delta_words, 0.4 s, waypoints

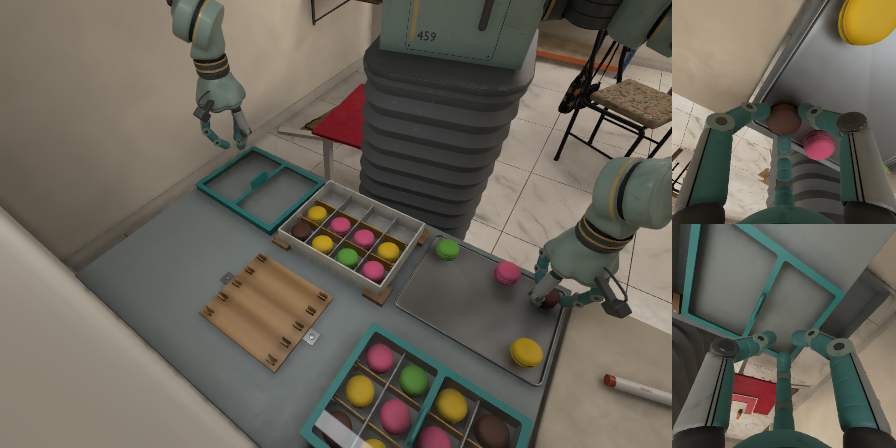R -233 433 627, 0 100 0, -80 0 60, 21, tips 0 -19 147, 16 9 146, -16 9 147. L 354 522 294, 0 100 0, -87 0 -49, 38, tips 0 27 147, 23 -13 147, -24 -14 147. Base. Camera 553, -2 75 66, 100 2 0

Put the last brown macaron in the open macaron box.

R right 0 open 1t500500500i500500500m500500500 L left 3 up 37 away 2 close 15t500497499i495503498m505503498 B500500500
